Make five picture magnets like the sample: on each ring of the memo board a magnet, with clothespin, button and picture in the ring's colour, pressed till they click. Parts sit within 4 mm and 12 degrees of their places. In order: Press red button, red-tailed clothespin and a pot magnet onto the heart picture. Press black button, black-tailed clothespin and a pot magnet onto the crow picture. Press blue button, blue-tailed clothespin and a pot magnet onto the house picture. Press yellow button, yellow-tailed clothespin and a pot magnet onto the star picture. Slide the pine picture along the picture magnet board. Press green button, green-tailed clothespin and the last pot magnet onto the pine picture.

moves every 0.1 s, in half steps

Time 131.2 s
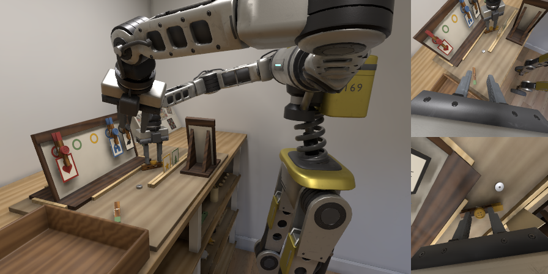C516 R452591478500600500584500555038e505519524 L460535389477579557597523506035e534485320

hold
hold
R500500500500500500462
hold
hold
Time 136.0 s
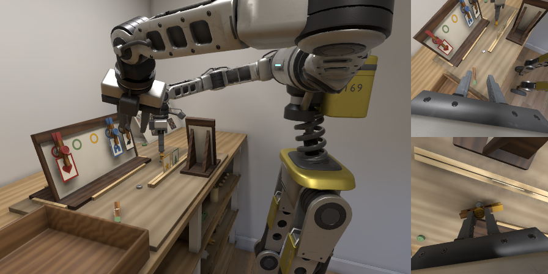C516 R457585495500600500520500402023e513517539 L460535389477579557597523506035e534486320

R500524500
R500522500
R500520500
R500522500
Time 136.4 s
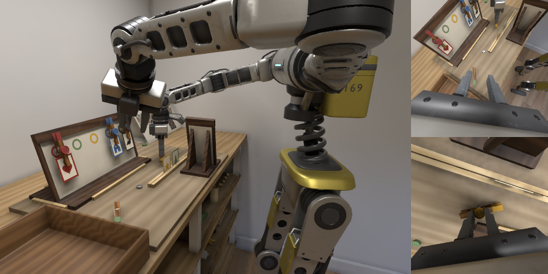C516 R457589495500600500520500402023e513519538 L461535389477579557597523506035e534485320

R502530499
R503530501
R503524501
R503488501
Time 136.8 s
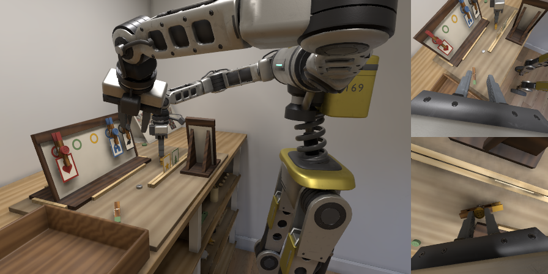C516 R457590495499600500520500402023e513519538 L461535389477579557597523506035e534485320

R503454501
R500450500
R502474499
hold
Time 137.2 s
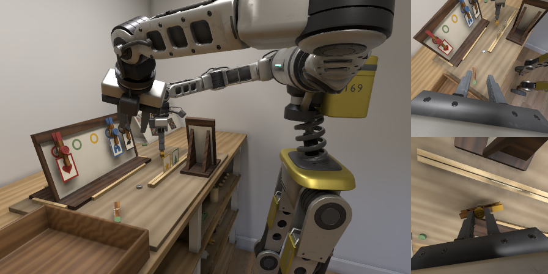C516 R457583495500600500520500402023e513517540 L461535389477579557597523506035e534486320

hold
hold
hold
hold
R500522500e496502495
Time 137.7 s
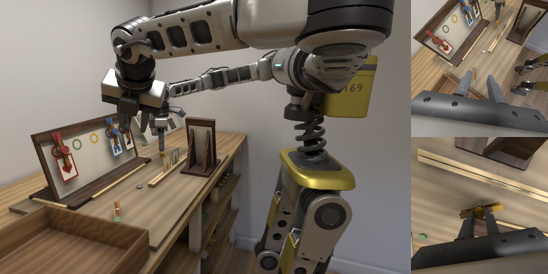C516 R457583495500600500520500402023e513517540 L460535389477579557597523506035e534486320

R498542501
R498538501
R500520500
R500506500
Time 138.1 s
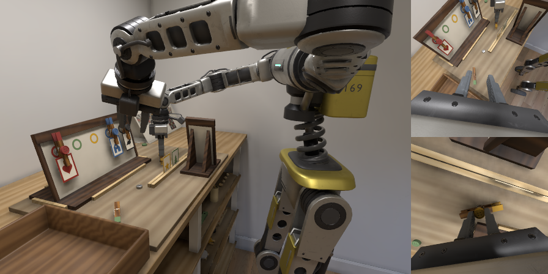C516 R457590495500600500520500402023e512519538 L460535389478579557597523506035e534486320

hold
hold
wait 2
R499502498500500500511 L501496502504484488500
R499498498 L500492506510466475500e498500501
